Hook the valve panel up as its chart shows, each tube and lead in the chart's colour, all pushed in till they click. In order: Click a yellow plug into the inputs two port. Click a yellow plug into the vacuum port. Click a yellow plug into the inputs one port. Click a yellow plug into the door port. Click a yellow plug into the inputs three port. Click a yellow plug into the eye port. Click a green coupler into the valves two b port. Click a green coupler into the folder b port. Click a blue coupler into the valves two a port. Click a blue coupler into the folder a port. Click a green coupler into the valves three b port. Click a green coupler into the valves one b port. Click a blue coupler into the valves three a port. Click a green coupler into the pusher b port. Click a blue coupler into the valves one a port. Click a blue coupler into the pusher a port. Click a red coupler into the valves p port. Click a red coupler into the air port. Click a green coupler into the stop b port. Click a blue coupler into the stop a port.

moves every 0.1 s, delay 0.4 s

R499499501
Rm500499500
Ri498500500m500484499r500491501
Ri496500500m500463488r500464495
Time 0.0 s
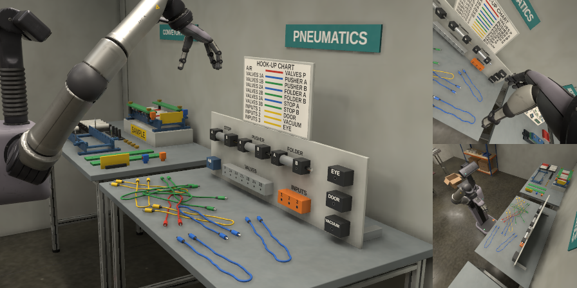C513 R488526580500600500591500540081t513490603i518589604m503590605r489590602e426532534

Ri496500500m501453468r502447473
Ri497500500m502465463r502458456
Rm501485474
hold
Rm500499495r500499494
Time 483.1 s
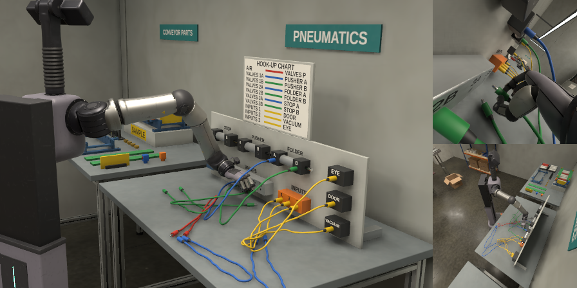C513 R534648676544588481548459423004t516527590i515547592m506538552r491537547e470564663

R504499503
R505499503
R505498503
R504498503
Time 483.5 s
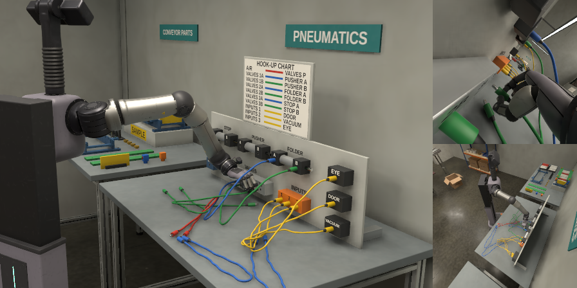C513 R535648677541589480550460423004t516527590i515547592m506538552r491537547e470565664

R503499503
R503499503
R504499503t500514494i503487491
Rt501516492i504485489
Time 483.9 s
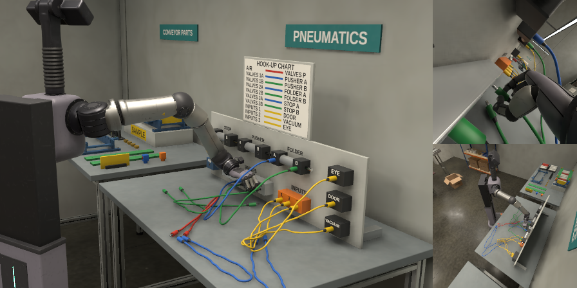C513 R537648678541589480550460423004t516527590i515547592m506538552r491537547e470566665

Rt502519490i504483487
Rt503521488i505481485
R501499502t503522486i505479483
Rt503523485i505478482
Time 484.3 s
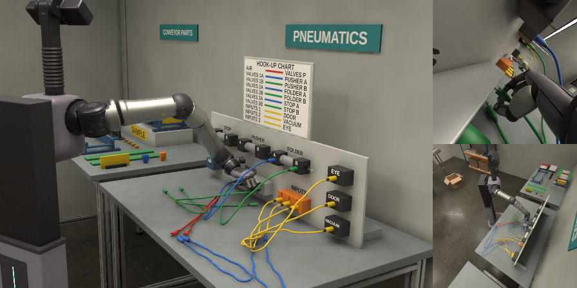C513 R538648678541589480550460423003t515527590i515547592m506538552r491537547e470567666

hold
Rt503523486
hold
R502500504
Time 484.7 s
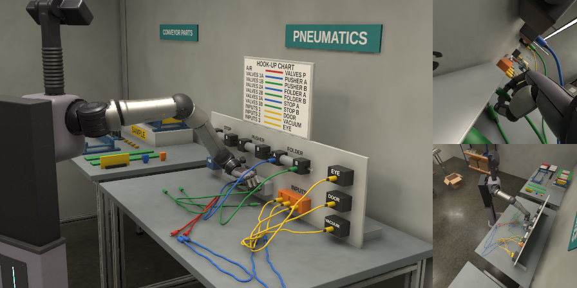C513 R538648678541589480550460423003t515528590i515547592m506538552r491537547e470567666

R503500507
R505501510
R506501511
R507501512
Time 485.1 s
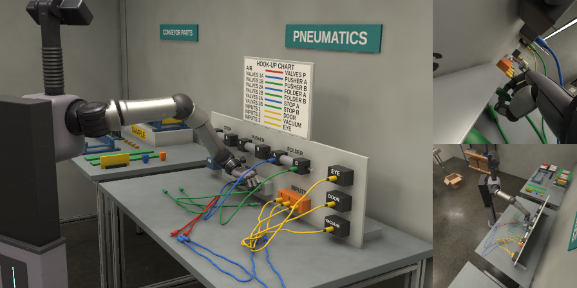C513 R539648678541589480550460423002t514528590i516547592m506538552r491537547e470567666

R508502512
R506502512500499500500
R504502511
R504502511
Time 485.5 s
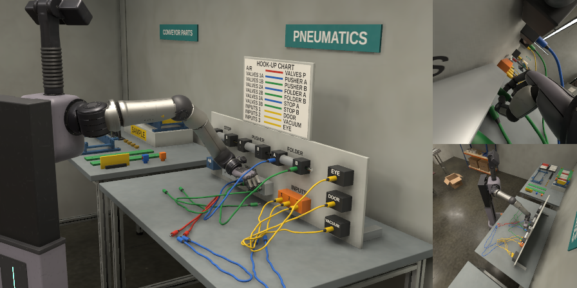C513 R540648679542589480549460423002t514528590i515548592m506538552r491537547e470569667

R504502511
hold
hold
Rt504514492i504483489
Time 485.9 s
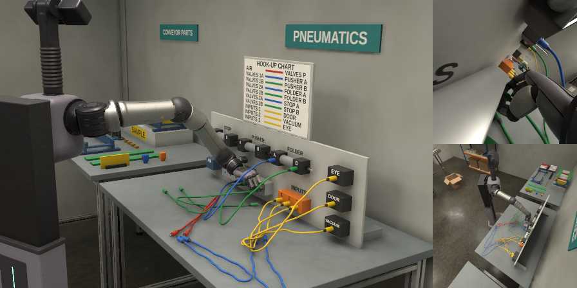C513 R540648680542589480549459423002t513530589i515549592m506538552r491537547e469571668

R503502509t501503498i501495498
R502501507t500499500i500499500
R500501504t500497500i500500499
R497499500t500495501i500500498
R494497497t500493501i500503498m500500501r500500501
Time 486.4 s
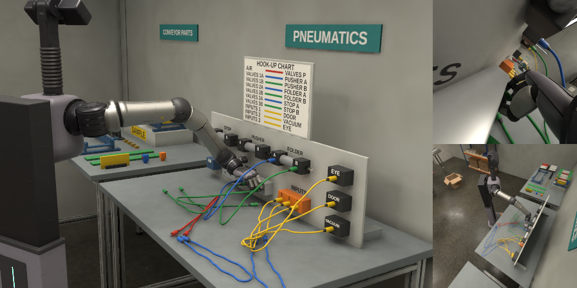C513 R540648681542589480549459423002t512530589i515551593m506538552r491537547e469571669

R491496496t501492502i500506498m500499504r500499504
R488494495t501494501i499506498m500500505r500499504
R485491494i499503499m500500505r500499504
R482488494t501498500m500500505r500499504
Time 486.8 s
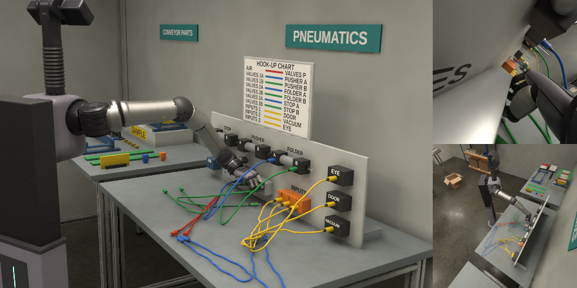C513 R540649681542589481550460423009t512526589i514556593m506538553r491537547e470570668

R476484494i500499500
R470480495501499500500t501502500i500496500m500499504r500498503
R462477498502498500500t501505499i501495499m500499501
R455477503504496501500t500502500i500498500m500499501
